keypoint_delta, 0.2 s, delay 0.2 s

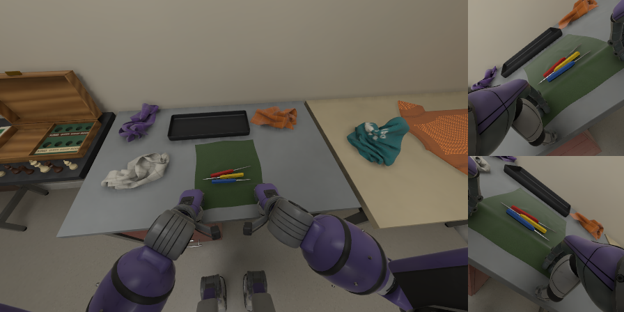R 87 525 167, 1 100 -3, -8 3 100, 33, tips 15 23 124, 21 70 125, 4 71 125, -13 72 122. L -112 525 149, 0 100 -3, 8 -3 -100, 34, tips 15 -22 125, 21 -70 125, 4 -71 125, -13 -72 122. Base. Head -5 55. Camera 1341, 0 82 58, 100 0 0

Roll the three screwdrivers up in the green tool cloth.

R499493518500501496499500505t500500500i500501500m500501501r500500499 L499493514500500495500500504t499500500i500500500m500499500r500500500
